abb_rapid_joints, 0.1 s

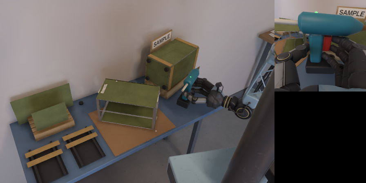R joints 40 64 9 119 98 79 -95, 671 -48 155, 68 74 -5, 74 -68 2, 56, tips 0 -41 176, 30 38 178, 0 38 178, -30 15 178. Torso joints 571. Base. Camera -243 426 986, 74 -16 -65, -19 -98 3
MoveAbsJ [39.5,64.1,9.3,118.5,97.7,79.2,-94.8], vmax, fine, tool0;
g_MoveTo 55.8;
Set_thumb [0.0,-41.3,175.5];
Set_index [30.3,38.3,177.8];
Set_middle [0.0,37.8,177.7];
Set_ring [-30.3,14.6,178.3];
Set_torso [571.1];
Set_base [0.0,0.0,0.0];

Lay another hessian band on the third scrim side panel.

MoveAbsJ [37.6,56.9,8.3,115.9,83.4,75.4,-77.5], vmax, fine, tool0;
g_MoveTo 41.4;
Set_thumb [0.0,-32.5,173.9];
Set_index [30.3,34.6,177.1];
Set_middle [0.0,34.7,177.1];
Set_ring [-30.3,8.6,176.3];
Set_torso [571.9];
Set_base [-0.1,0.0,0.0];
